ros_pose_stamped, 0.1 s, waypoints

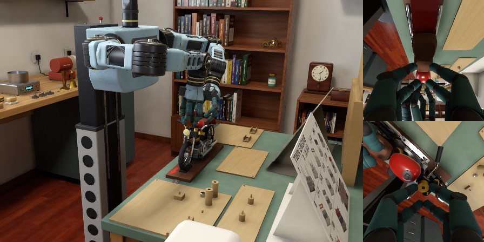R 324 -74 984, -10 -8 -99, 64 -76 -1, 19, tips 18 -17 131, 19 17 131, -19 7 128, -19 -8 128. L 338 46 972, 1 -62 -79, 100 0 1, 21, tips 18 18 130, 19 -19 130, -19 -13 128, -19 13 128. Base. Camera 803 -1242 1370, -38 88 -29, 91 40 2
right_pose: {position: {x: 0.3244, y: -0.0744, z: 0.9841}, orientation: {x: 0.937, y: 0.342, z: -0.063, w: 0.020}}
right_gripper: {position: 0.0185}
right_thumb: {thumb_x: 0.0183, thumb_y: -0.0174, thumb_z: 0.1313}
right_index: {index_x: 0.0186, index_y: 0.0173, index_z: 0.1314}
right_middle: {middle_x: -0.0186, middle_y: 0.0068, middle_z: 0.1283}
right_ring: {ring_x: -0.0186, ring_y: -0.0080, ring_z: 0.1284}
left_pose: {position: {x: 0.3381, y: 0.0457, z: 0.9719}, orientation: {x: 0.668, y: 0.669, z: -0.228, w: 0.235}}
left_gripper: {position: 0.0215}
left_thumb: {thumb_x: 0.0184, thumb_y: 0.0184, thumb_z: 0.1297}
left_index: {index_x: 0.0186, index_y: -0.0193, index_z: 0.1297}
left_middle: {middle_x: -0.0186, middle_y: -0.0128, middle_z: 0.1284}
left_ring: {ring_x: -0.0186, ring_y: 0.0129, ring_z: 0.1284}
base: {forward: 0.0000, left: 0.0000, turn_left: 0.000}

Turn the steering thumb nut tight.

right_pose: {position: {x: 0.3325, y: -0.0797, z: 0.9840}, orientation: {x: 0.815, y: 0.575, z: -0.057, w: 0.039}}
right_gripper: {position: 0.0281}
right_thumb: {thumb_x: 0.0183, thumb_y: -0.0235, thumb_z: 0.1308}
right_index: {index_x: 0.0186, index_y: 0.0233, index_z: 0.1309}
right_middle: {middle_x: -0.0186, middle_y: 0.0153, middle_z: 0.1288}
right_ring: {ring_x: -0.0186, ring_y: -0.0161, ring_z: 0.1289}
left_pose: {position: {x: 0.3384, y: 0.0457, z: 0.9666}, orientation: {x: 0.667, y: 0.670, z: -0.227, w: 0.232}}
left_gripper: {position: 0.0057}
left_thumb: {thumb_x: 0.0183, thumb_y: 0.0146, thumb_z: 0.1292}
left_index: {index_x: 0.0166, index_y: -0.0136, index_z: 0.1284}
left_middle: {middle_x: -0.0186, middle_y: -0.0125, middle_z: 0.1283}
left_ring: {ring_x: -0.0186, ring_y: 0.0125, ring_z: 0.1282}
base: {forward: 0.0001, left: -0.0001, turn_left: 0.000}
